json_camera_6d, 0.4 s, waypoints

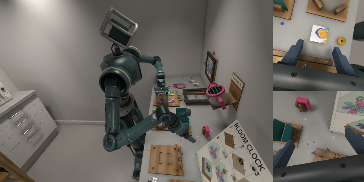R 264 214 706, 69 53 49, 24 48 -85, 110. L 209 85 1093, 5 100 1, -97 5 23, 64. Base. Camera 751, -16 -84 -52
{"right": {"position": [0.264, 0.214, 0.706], "rotation": [0.686, -0.701, -0.198, 0.241, 0.475, -0.846], "gripper": 0.110}, "left": {"position": [0.209, 0.085, 1.093], "rotation": [-0.233, 0.024, -0.972, -0.971, 0.047, 0.234], "gripper": 0.064}, "base": [0.000, 0.000, 0.000]}

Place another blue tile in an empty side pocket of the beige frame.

{"right": {"position": [0.264, 0.214, 0.706], "rotation": [0.685, -0.701, -0.199, 0.242, 0.476, -0.846], "gripper": 0.110}, "left": {"position": [0.199, 0.133, 1.065], "rotation": [-0.233, 0.013, -0.973, -0.971, 0.047, 0.233], "gripper": 0.064}, "base": [0.000, 0.000, 0.000]}
